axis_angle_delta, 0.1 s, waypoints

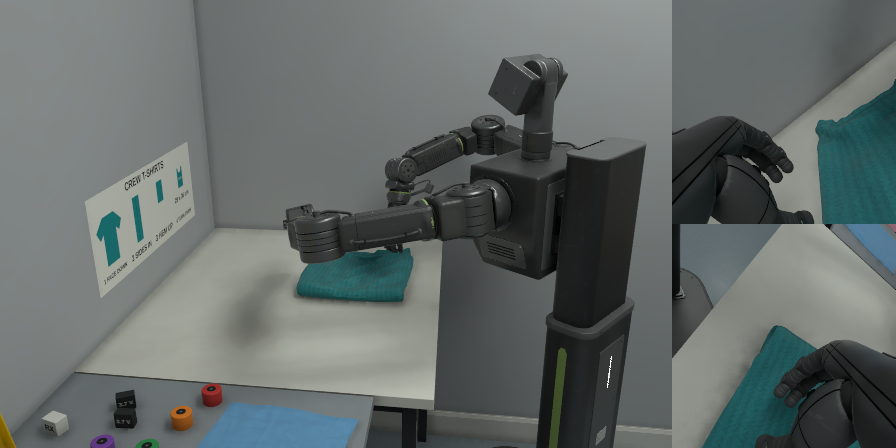R 427 17 112, 14 -28 -95, -42 85 -31, 33, tips 12 17 104, 18 62 106, 4 62 106, -11 63 103, -23 65 92. L 601 195 111, 26 -24 -94, -69 63 -35, 34, tips 13 -16 104, 17 -63 105, 3 -63 105, -11 -63 102, -23 -65 92. Base. Camera -674 1262 775, 69 -63 -34, -68 -73 -3

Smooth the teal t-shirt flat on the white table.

right position: -6.0 8.3 -1.0; rotation: -0.85 -0.43 0.32 4.8; gripper: 3.4; thumb: 0.0 -0.1 0.0; index: 0.0 0.1 0.0; middle: 0.0 0.0 0.0; ring: 0.0 0.0 0.0
left position: -4.5 6.9 -1.0; rotation: -0.65 -0.67 -0.36 6.7; gripper: 3.4; thumb: 0.0 0.0 0.0; index: 0.0 0.0 0.0; middle: 0.0 0.0 0.0; ring: 0.0 0.1 0.0; little: 0.0 0.0 0.0
base: 0.0 0.0 0.0
